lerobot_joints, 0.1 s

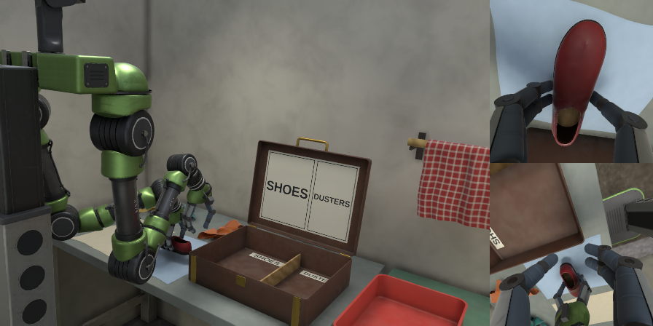R joints -13 -1 139 -18 -100 -161, 435 -174 979, 0 0 -100, -97 26 0, 40, tips 0 -29 145, 12 28 147, -12 28 147. L joints -33 7 104 -24 -79 -143, 498 -2 844, 0 0 -100, 100 10 0, 48, tips 0 33 145, 12 -33 146, -12 -33 146. Torso joints 608. Base. Camera -603 -1075 1532, 80 56 -23, 58 -81 5
{"right_j1.pos": -12.9, "right_j2.pos": -0.7, "right_j3.pos": 138.5, "right_j4.pos": -17.9, "right_j5.pos": -100.5, "right_j6.pos": -161.2, "right_grip.pos": 31, "right_thumb_x.pos": 0.0, "right_thumb_y.pos": -28.9, "right_thumb_z.pos": 145.4, "right_index_x.pos": 11.5, "right_index_y.pos": 27.9, "right_index_z.pos": 146.9, "right_middle_x.pos": -11.5, "right_middle_y.pos": 27.9, "right_middle_z.pos": 146.9, "left_j1.pos": -33.5, "left_j2.pos": 6.6, "left_j3.pos": 104.0, "left_j4.pos": -24.4, "left_j5.pos": -78.6, "left_j6.pos": -142.8, "left_grip.pos": 38, "left_thumb_x.pos": 0.0, "left_thumb_y.pos": 32.6, "left_thumb_z.pos": 145.0, "left_index_x.pos": 11.5, "left_index_y.pos": -33.1, "left_index_z.pos": 146.1, "left_middle_x.pos": -11.5, "left_middle_y.pos": -32.9, "left_middle_z.pos": 146.4, "t1.pos": 608.3, "forward.pos": 0.0, "left.pos": 0.0, "turn_left.pos": 0.0}

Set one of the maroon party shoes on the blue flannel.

{"right_j1.pos": -12.9, "right_j2.pos": -0.7, "right_j3.pos": 138.6, "right_j4.pos": -17.9, "right_j5.pos": -100.5, "right_j6.pos": -161.2, "right_grip.pos": 32, "right_thumb_x.pos": 0.0, "right_thumb_y.pos": -28.8, "right_thumb_z.pos": 145.1, "right_index_x.pos": 11.5, "right_index_y.pos": 28.2, "right_index_z.pos": 147.0, "right_middle_x.pos": -11.5, "right_middle_y.pos": 28.2, "right_middle_z.pos": 147.0, "left_j1.pos": -33.5, "left_j2.pos": 6.7, "left_j3.pos": 103.3, "left_j4.pos": -24.5, "left_j5.pos": -78.0, "left_j6.pos": -142.6, "left_grip.pos": 27, "left_thumb_x.pos": 0.0, "left_thumb_y.pos": 22.4, "left_thumb_z.pos": 143.0, "left_index_x.pos": 11.5, "left_index_y.pos": -24.8, "left_index_z.pos": 144.5, "left_middle_x.pos": -11.5, "left_middle_y.pos": -24.6, "left_middle_z.pos": 144.5, "t1.pos": 608.3, "forward.pos": 0.0, "left.pos": 0.0, "turn_left.pos": 0.0}
